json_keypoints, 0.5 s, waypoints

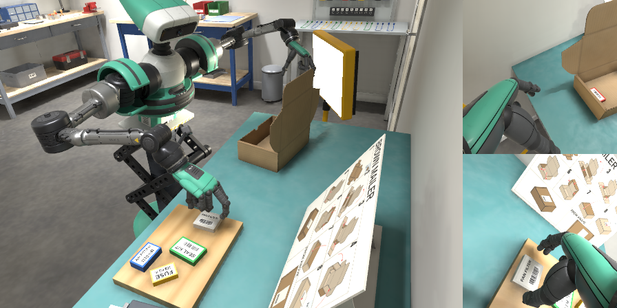R 559 -415 68, 2 -1 -100, 99 16 2, 78, tips 15 0 124, 24 93 126, 7 93 125, -10 40 66, -22 39 59. L 485 311 186, -2 -43 -90, -100 7 -1, 96, tips 15 12 123, 24 -106 124, 6 -106 125, -10 -40 66, -21 -39 60. Base. Camera 972 -897 616, -48 70 -53, 84 54 -5
{"right": {"points": [556.5, -413.7, 188.0, 510.4, -422.9, 67.2, 607.2, -407.7, 68.8], "thumb": [14.5, 0.0, 124.4], "index": [23.8, 93.1, 125.7], "middle": [6.7, 93.1, 125.2], "ring": [-9.9, 40.5, 65.8], "little": [-21.8, 39.4, 59.3]}, "left": {"points": [488.1, 362.6, 295.0, 427.4, 315.4, 186.0, 543.2, 307.6, 186.8], "thumb": [15.0, 12.1, 122.9], "index": [23.6, -106.0, 124.2], "middle": [6.2, -106.1, 125.3], "ring": [-10.0, -40.1, 66.1], "little": [-21.4, -39.4, 59.7]}, "base": [0.0, 0.0, 0.000]}

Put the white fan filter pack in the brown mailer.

{"right": {"points": [554.4, -411.2, 153.8, 508.8, -419.6, 32.8, 605.7, -404.5, 35.0], "thumb": [14.6, 0.5, 124.4], "index": [23.8, 93.2, 125.7], "middle": [6.6, 93.2, 125.2], "ring": [-9.9, 40.5, 65.5], "little": [-21.6, 39.4, 59.4]}, "left": {"points": [488.6, 361.9, 294.8, 428.0, 314.8, 185.9, 543.7, 307.0, 186.6], "thumb": [15.6, 12.6, 123.0], "index": [23.5, -106.0, 124.3], "middle": [6.3, -106.3, 125.3], "little": [-21.2, -39.5, 59.7]}, "base": [0.2, 0.6, 0.001]}
